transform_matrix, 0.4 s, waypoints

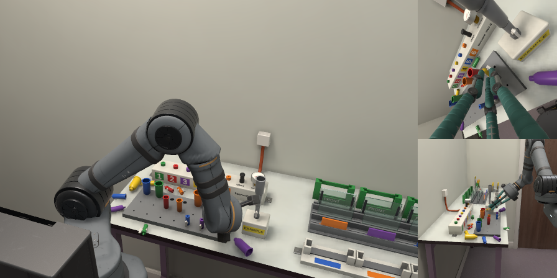R 471 -162 881, 75 21 -63, 1 -95 -31, 15. Base. Camera -390 -394 1641, 82 27 -50, 32 -95 2
matrix: 0.661 0.006 0.751 0.471 -0.228 -0.951 0.209 -0.162 0.715 -0.309 -0.627 0.881; gripper: 0.015
base: 0.000 0.000 0.000

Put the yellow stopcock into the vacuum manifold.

matrix: 0.493 0.536 0.685 0.496 0.512 -0.816 0.270 -0.144 0.703 0.217 -0.677 0.931; gripper: 0.000
